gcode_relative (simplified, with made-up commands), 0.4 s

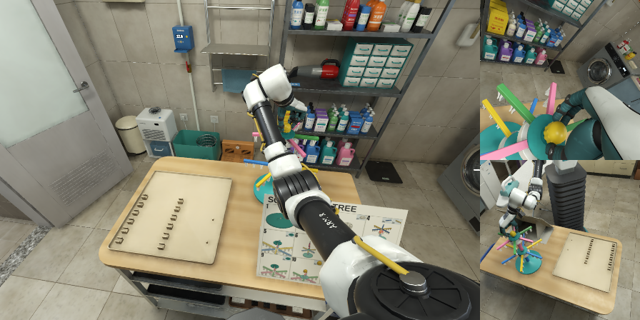R 545 -518 366, 0 0 -100, 16 -99 0, 31, tips 15 23 125, 24 69 125, 7 70 125, -10 43 56, -22 42 51. Base. Head -30 42. Camera 67 -46 790, 64 -37 -67, -50 -87 0

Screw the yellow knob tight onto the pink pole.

G91 G1 X-0.5 Y-0.3 Z-0.3 A0.2 B-0.2 C45.6 S32.5
M100 (thumb) 0.0 -1.1 0.1
M100 (ring) 0.2 -1.8 5.8
M100 (little) -0.8 -0.8 4.2
